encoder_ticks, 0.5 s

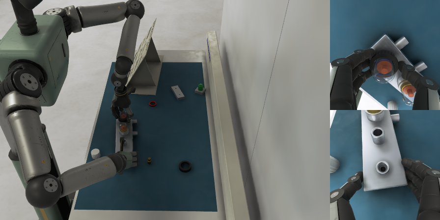R joints 39 61 -79 113 -37 3 122, 361 -105 932, -2 71 -71, 100 3 1, 76, tips 0 -49 145, 23 40 146, 0 45 146, -23 46 146. L joints 93 28 -127 128 -60 -19 -35, 332 141 962, 0 1 -100, 77 -64 -1, 51, tips 0 33 145, 23 -28 146, 0 -36 147, -23 -29 146. Torso joints 904. Base. Camera 583 -1103 2095, -3 75 -66, 100 2 -1
2496,2740,1146,3334,1627,2080,3438,76,0,-49,145,23,40,146,0,45,146,-23,46,146,3102,2363,606,3505,1365,1833,1646,51,0,33,145,23,-28,146,0,-36,147,-23,-29,146,904,0,0,2048

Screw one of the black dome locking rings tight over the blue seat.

2496,2738,1146,3335,1627,2078,3442,61,0,-43,145,23,39,146,0,40,146,-23,41,146,3108,2360,599,3512,1373,1830,930,37,0,24,143,23,-26,146,0,-24,145,-23,-26,145,904,0,0,2048
